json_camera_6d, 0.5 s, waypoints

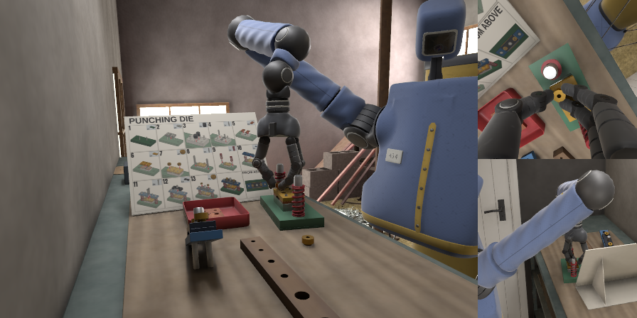R 103 57 853, 3 99 15, 91 4 -42, 9, tips 0 -17 175, 15 16 177, -15 14 177. Camera 281, -3 -99 -15
{"arm": {"position": [0.103, 0.057, 0.853], "rotation": [0.416, -0.144, 0.898, 0.909, 0.037, -0.415], "gripper": 0.009, "thumb": [0.000, -0.017, 0.175], "index": [0.015, 0.016, 0.177], "middle": [-0.015, 0.014, 0.177]}}

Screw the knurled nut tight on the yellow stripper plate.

{"arm": {"position": [0.104, 0.056, 0.854], "rotation": [0.811, -0.109, 0.575, 0.585, 0.104, -0.805], "gripper": 0.000, "thumb": [0.000, 0.006, 0.164], "index": [0.015, -0.003, 0.170], "middle": [-0.015, -0.001, 0.170]}}
